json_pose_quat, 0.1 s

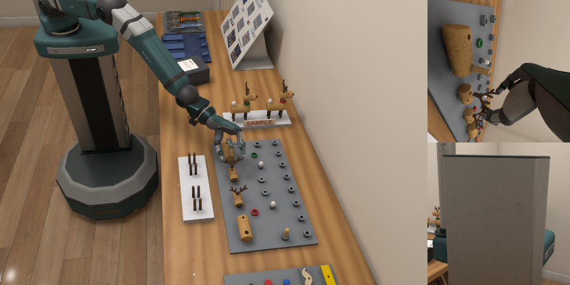R 672 568 912, 84 5 -55, -2 100 6, 26, tips 15 18 124, 15 74 125, 6 44 67. Base. Camera 1394 398 1707, -70 11 -71, 13 99 2
{"arm": {"position": [0.672, 0.568, 0.912], "rotation": [0.475, 0.005, 0.879, 0.033], "gripper": 0.026, "thumb": [0.015, 0.018, 0.124], "index": [0.015, 0.074, 0.125], "middle": [0.006, 0.044, 0.067]}, "base": [0.000, 0.000, 0.000]}

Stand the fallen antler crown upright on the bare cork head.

{"arm": {"position": [0.671, 0.568, 0.906], "rotation": [0.476, 0.006, 0.879, 0.033], "gripper": 0.012, "thumb": [0.015, 0.023, 0.123], "index": [0.015, 0.070, 0.124]}}
